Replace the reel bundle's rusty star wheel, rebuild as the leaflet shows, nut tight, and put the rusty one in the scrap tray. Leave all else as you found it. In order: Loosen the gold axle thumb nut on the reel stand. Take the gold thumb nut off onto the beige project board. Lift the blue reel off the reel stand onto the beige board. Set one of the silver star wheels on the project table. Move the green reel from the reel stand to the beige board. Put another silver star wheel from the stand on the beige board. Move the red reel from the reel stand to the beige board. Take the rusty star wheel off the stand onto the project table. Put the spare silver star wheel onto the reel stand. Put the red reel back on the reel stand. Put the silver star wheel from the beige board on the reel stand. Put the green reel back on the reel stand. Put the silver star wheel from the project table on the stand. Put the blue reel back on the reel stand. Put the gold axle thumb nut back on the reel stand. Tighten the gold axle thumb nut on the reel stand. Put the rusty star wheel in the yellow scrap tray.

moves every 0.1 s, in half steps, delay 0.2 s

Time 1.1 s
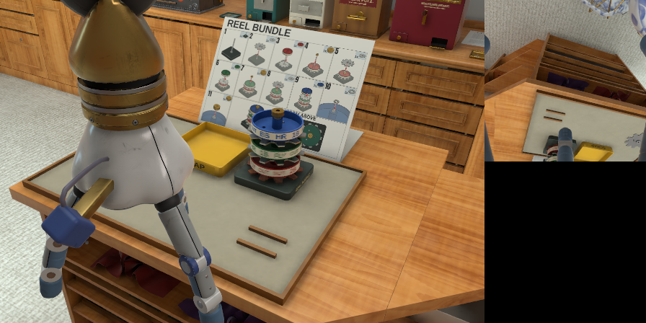C532 R480573323500600500427500568142t500418647i571541647m429541647e403493302

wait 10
B502500500
B507500502
B514500504
B520499505
B527499506
B533499508
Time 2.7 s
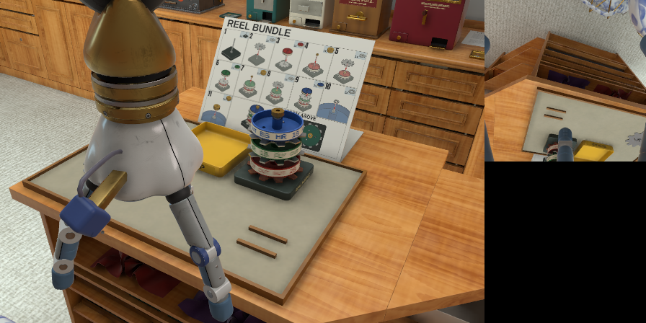C532 R483573326500600500426500567142t500418647i571541647m429541647e405493304

B538500510
B542500511
B545499511
B547499511
B548499512
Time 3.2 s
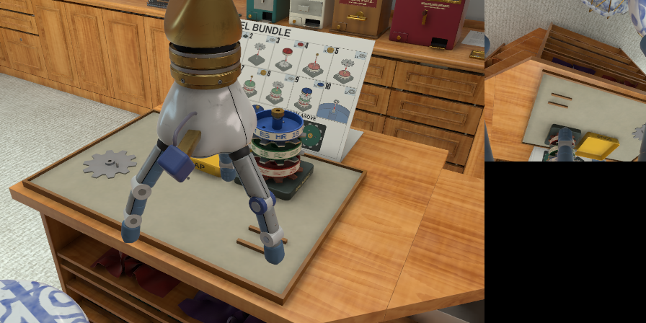C532 R495573343500600500424500565142t500418647i571541647m429541647e417493317

B548499512
B547499512
B545499511
B542499510
B537500509
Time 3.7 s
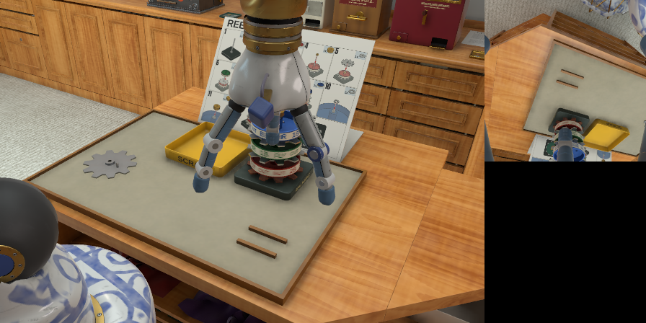C532 R510573365500600500421500562142t500418647i571541647m429541647e433493336

B532500508
B526499506
B520499505
B513500503
hold
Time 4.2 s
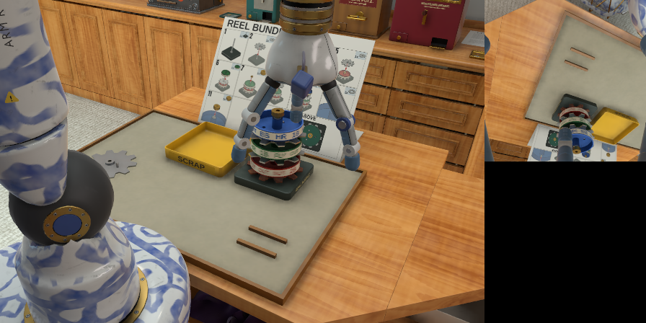C532 R520573381500600500419500559142t500418647i571541647m429541647e445493351

hold
hold
hold
hold
hold
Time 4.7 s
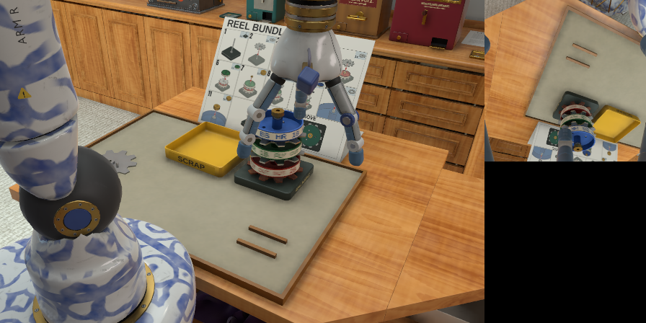C532 R521573383500600500419500559142t500418647i571541647m429541647e447493353

R502504518500530500500t500502500i498499500m502499500
R502510539500562500500t500508500i493496500m507496500
R503512549500578500500t500512500i490494500m510494500
R502512552500584500500t500511500i491495500m509494500
R503514556500588500500t500509500i491495500m509495500
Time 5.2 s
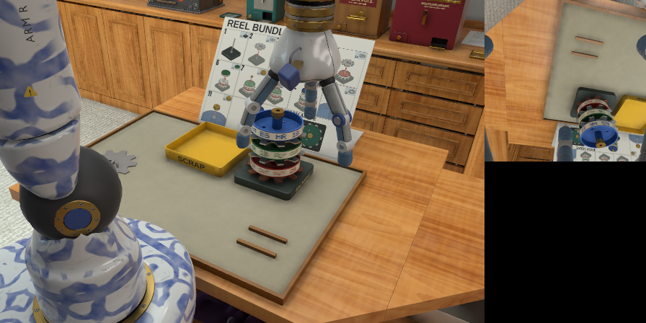C532 R521574388500600500439500580137t500423647i566538647m434538647e448493354

R504514558502590499500t500506500i491495500m509495500
R503514556501592497500t500505500i491495500m509495500
R501514556501592497500t500505500i491495500m509495500
R503512556502590499500t500506500i491495500m509495500
R503512556502590499500t500507500i491494500m509495500
